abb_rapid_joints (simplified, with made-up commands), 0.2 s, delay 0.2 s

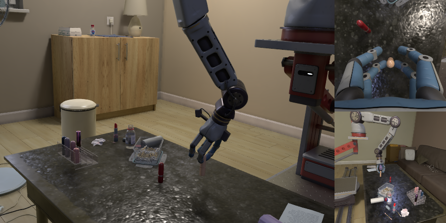R joints 26 89 126 -155 52 -52, 502 -206 516, 6 -40 -91, -99 -13 -1, 33, tips 18 -25 147, 18 25 146, -18 15 145, -18 -15 145. Torso joints 430. Base. Camera 1303 451 938, -67 -69 -26, -73 69 5
MoveAbsJ [26.0,89.3,126.2,-154.7,52.3,-51.7], v10, fine, tool0;
g_MoveTo 33.4;
Set_thumb [18.4,-24.8,146.8];
Set_index [18.4,24.7,146.4];
Set_middle [-18.4,15.1,145.4];
Set_ring [-18.4,-15.0,145.3];
Set_torso [430.1];
Set_base [0.0,0.0,0.0];

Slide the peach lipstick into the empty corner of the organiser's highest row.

MoveAbsJ [27.5,76.1,132.4,-153.0,46.4,-57.0], v300, fine, tool0;
g_MoveTo 33.9;
Set_thumb [18.4,-25.2,146.0];
Set_index [18.4,25.2,146.1];
Set_middle [-18.4,4.5,141.7];
Set_ring [-18.4,-4.5,141.7];
